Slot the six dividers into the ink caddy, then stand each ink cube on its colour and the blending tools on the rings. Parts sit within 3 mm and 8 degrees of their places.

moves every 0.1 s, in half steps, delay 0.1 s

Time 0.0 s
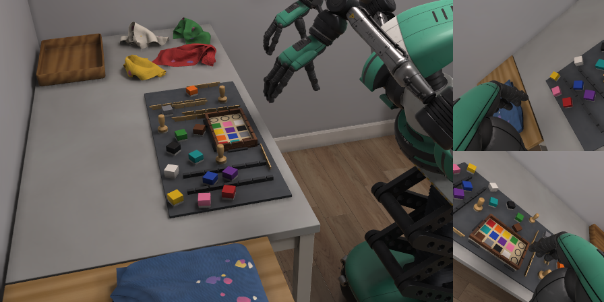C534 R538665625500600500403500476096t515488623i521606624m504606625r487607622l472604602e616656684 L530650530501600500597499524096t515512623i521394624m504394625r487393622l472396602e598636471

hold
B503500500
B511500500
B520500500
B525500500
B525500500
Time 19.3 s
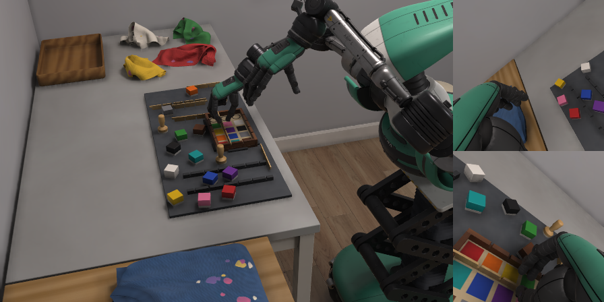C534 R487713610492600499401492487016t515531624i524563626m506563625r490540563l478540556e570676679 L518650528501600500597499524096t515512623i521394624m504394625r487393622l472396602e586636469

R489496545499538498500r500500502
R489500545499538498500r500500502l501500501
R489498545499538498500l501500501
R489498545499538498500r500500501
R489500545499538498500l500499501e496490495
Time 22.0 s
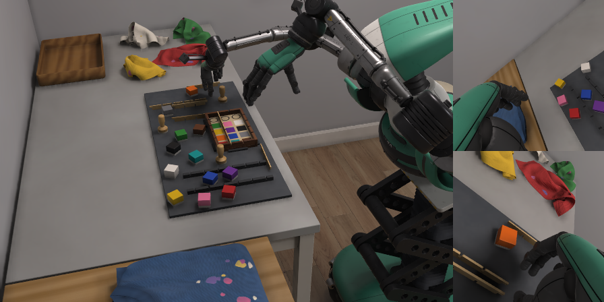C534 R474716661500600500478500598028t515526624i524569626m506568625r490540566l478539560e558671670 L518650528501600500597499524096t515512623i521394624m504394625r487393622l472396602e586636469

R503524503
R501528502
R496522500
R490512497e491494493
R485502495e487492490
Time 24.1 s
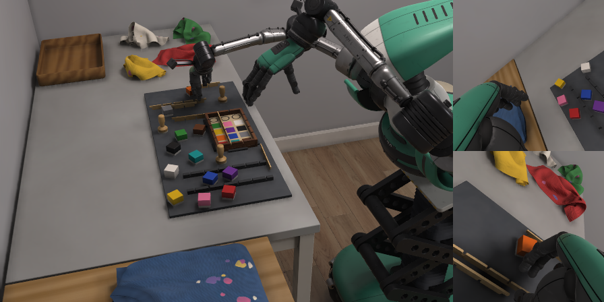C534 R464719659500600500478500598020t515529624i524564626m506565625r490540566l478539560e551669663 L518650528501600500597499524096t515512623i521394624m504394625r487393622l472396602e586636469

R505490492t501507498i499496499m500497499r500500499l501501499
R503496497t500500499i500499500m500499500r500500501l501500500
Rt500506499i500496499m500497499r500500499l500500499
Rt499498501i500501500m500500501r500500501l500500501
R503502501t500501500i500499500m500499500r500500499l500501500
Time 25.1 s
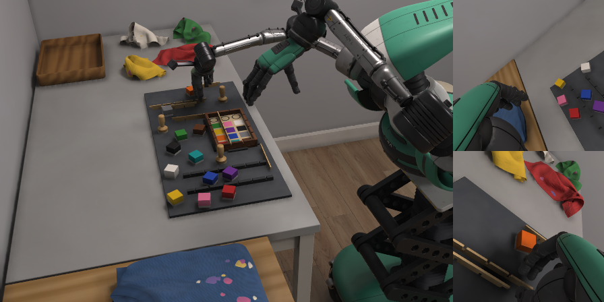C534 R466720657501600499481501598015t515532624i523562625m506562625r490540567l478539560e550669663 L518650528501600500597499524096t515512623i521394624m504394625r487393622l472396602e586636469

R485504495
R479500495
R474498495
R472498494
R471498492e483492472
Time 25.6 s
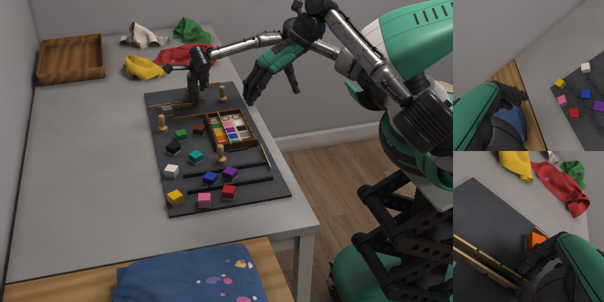C534 R461722656501600499481501598015t515532624i523562625m506562626r490540567l478539560e547670659 L518650528501600500597499524096t515512623i521394624m504394625r487393622l472396602e586636469

R470498494
R470496494
R472498494
R472498494
R472500494
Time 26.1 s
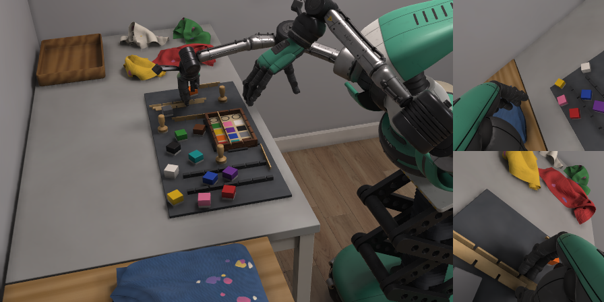C534 R453722654501600499481501598015t515532624i523562625m506562626r490540567l478539560e541669651 L518650528501600500597499524096t515512623i521394624m504394625r487393622l472396602e586636469

R472498494
R472498494501498502500
R474498495
R489496498
R500494500
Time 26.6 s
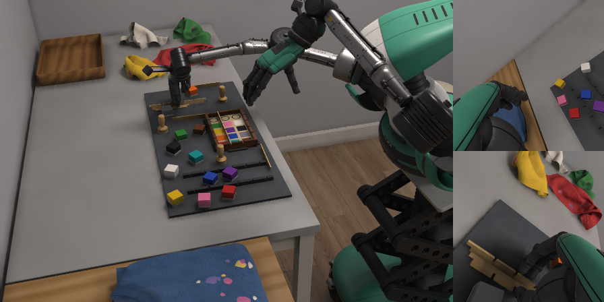C534 R446722653501600499480501598015t515532624i523562625m506562626r490540567l478539560e536671641 L518650528501600500597499524096t515512623i521394624m504394625r487393622l472396602e586636469

R505494502
R503496501
hold
hold
hold
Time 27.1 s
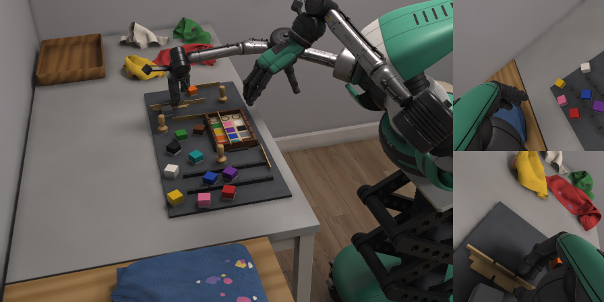C534 R446721653500600499480501598015t515532624i523562625m506562626r490540567l478539560e536671642 L518650528501600500597499524096t515512623i521394624m504394625r487393622l472396602e586636469

hold
hold
R502488499
R503476501
R505472502
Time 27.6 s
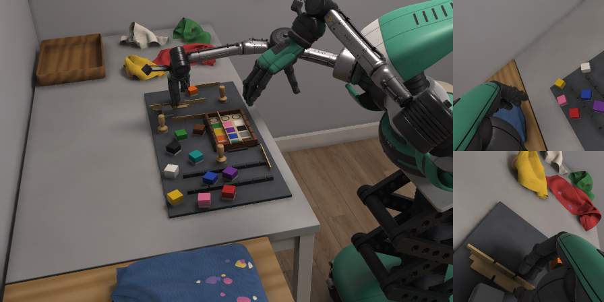C534 R446721653501600499480501598015t515532624i523562625m506562626r490540567l478539560e536671642 L518650528501600500597499524096t515512623i521394624m504394625r487393622l472396602e586636469

R510478503
R510488503500498500500
hold
hold
hold
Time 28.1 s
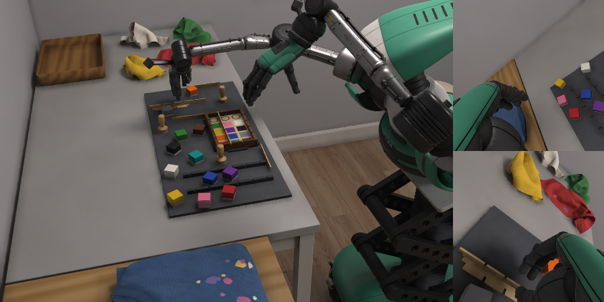C534 R448716654500600500479501598015t515532624i523562625m506562626r490540567l478539560e537669644 L518650528501600500597499524096t515512623i521394624m504394625r487393622l472396602e586636469

R500510500498502501500
R499520503
R499526503
R500524500
R500518500
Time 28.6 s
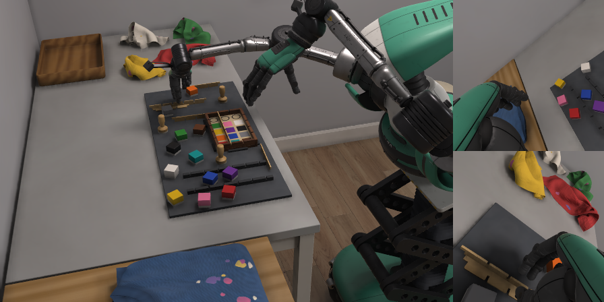C534 R447720654500600499480501598015t515532624i523562625m506562626r490540567l478539560e537670644 L518650528501600500597499524096t515512623i521394624m504394625r487393622l472396602e586636469

R500512500
hold
hold
Rt500503500i500498500m500497500
Rt500505500i500496500m500495500
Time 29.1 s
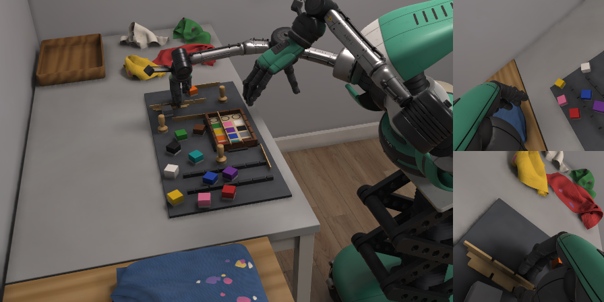C534 R447723654500600499480501598015t515532624i523562625m506562626r490540567l478539560e537672644 L518650528501600500597499524096t515512623i521394624m504394625r487393622l472396602e586636469

Ri500496500m500494500
Rt500504500i500496500m500494500
Rt500504500i500496500m500494500
Rt500504500i500496500
Rt500499500i500495500m500499499
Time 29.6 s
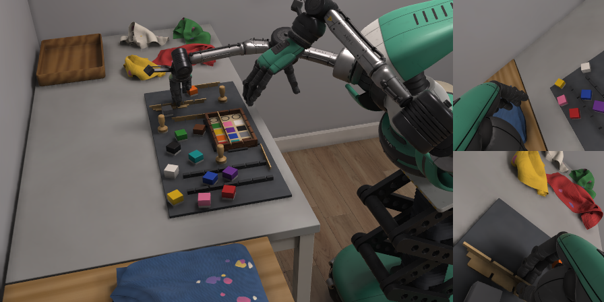C534 R447723654500600499480501598003t515537624i524556625m506554626r490540567l478539560e537672644 L518650528501600500597499524096t515512623i521394624m504394625r487393622l472396602e586636469

Rt500499500i500495500
Rt500508498i499498499m499495498r500500499l501500499
Rt501517494i499496497m499491496r500500497l501500497
Rt502523491i498494496m499489495
Rt502520492i498492497r500500497l501500497
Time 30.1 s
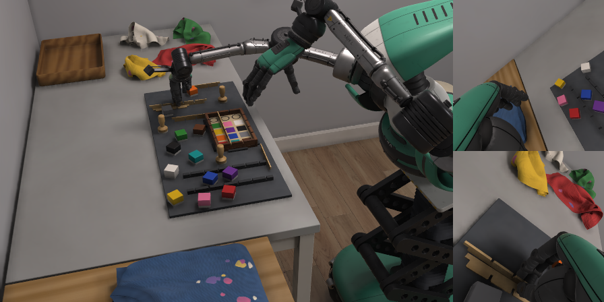C534 R447723654500600499480501598000t515539624i523553625m506552625r490540565l479539559e537672644 L518650528501600500597499524096t515512623i521394624m504394625r487393622l472396602e586636469

Ri498491497r500500497l501500497
Ri498491496r500500497
Rr500500497l500500498
R502496499r500500497l500500498
R502478499e499486496
